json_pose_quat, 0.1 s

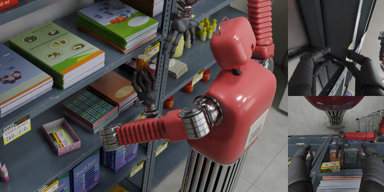R 291 1 1357, 0 0 -100, 0 100 0, 126, tips 18 -74 147, 18 74 147, -18 74 147, -18 -74 147. L 453 21 1143, 56 -18 81, -82 -3 57, 30, tips 18 23 147, 18 -23 147, -18 -23 146, -18 23 147. Camera -472 1240 2294, 45 -62 -64, -76 -64 8
{"right": {"position": [0.291, 0.001, 1.357], "rotation": [0.001, -0.001, -1.000, 0.000], "gripper": 0.126, "thumb": [0.018, -0.074, 0.147], "index": [0.018, 0.074, 0.147], "middle": [-0.018, 0.074, 0.147], "ring": [-0.018, -0.074, 0.147]}, "left": {"position": [0.453, 0.021, 1.143], "rotation": [0.683, 0.274, 0.146, 0.662], "gripper": 0.030, "thumb": [0.018, 0.023, 0.147], "index": [0.018, -0.023, 0.147], "middle": [-0.018, -0.023, 0.146], "ring": [-0.018, 0.023, 0.147]}}

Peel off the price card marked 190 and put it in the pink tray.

{"left": {"position": [0.440, -0.016, 1.158], "rotation": [0.675, 0.241, 0.079, 0.693]}}
